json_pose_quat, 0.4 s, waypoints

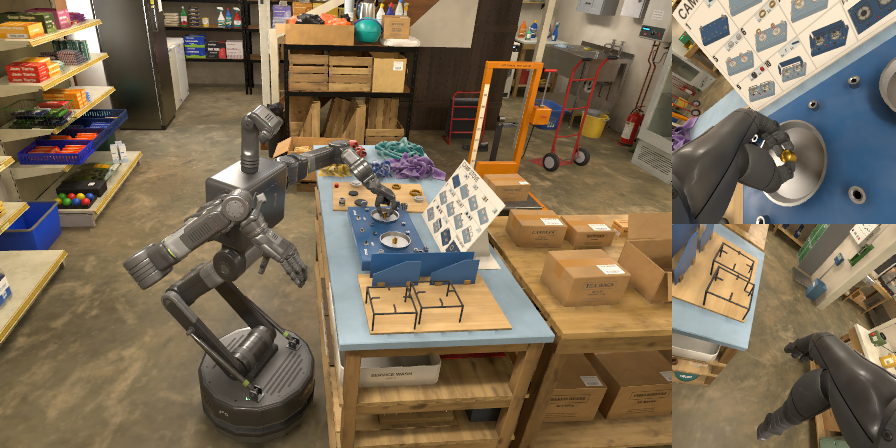R 392 -402 242, 0 0 -100, 99 17 0, 96, tips 15 -12 123, 21 106 124, 4 106 125, -13 107 122, -28 104 102. L 422 359 72, 1 0 -100, -80 -60 -1, 11, tips 14 -35 123, 23 -61 125, 6 -61 123, -10 -40 62, -21 -39 56. Base. Camera 919 -1264 962, -35 80 -49, 91 42 3
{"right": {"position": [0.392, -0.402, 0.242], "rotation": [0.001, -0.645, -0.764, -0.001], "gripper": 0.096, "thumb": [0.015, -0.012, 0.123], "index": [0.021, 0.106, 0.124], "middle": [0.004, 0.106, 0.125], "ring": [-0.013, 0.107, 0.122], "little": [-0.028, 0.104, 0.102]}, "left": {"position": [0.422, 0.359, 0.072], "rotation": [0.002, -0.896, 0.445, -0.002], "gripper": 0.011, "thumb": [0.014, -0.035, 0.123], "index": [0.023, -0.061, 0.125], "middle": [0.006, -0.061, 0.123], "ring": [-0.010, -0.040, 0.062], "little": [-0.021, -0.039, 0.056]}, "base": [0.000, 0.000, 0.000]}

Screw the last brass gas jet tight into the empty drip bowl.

{"right": {"position": [0.391, -0.401, 0.242], "rotation": [0.000, -0.645, -0.764, -0.002]}, "left": {"position": [0.422, 0.361, 0.072], "rotation": [0.001, -0.675, 0.738, 0.001], "gripper": 0.000, "thumb": [0.017, -0.044, 0.121], "index": [0.022, -0.057, 0.124], "middle": [0.006, -0.057, 0.123], "ring": [-0.010, -0.041, 0.058], "little": [-0.021, -0.040, 0.053]}}
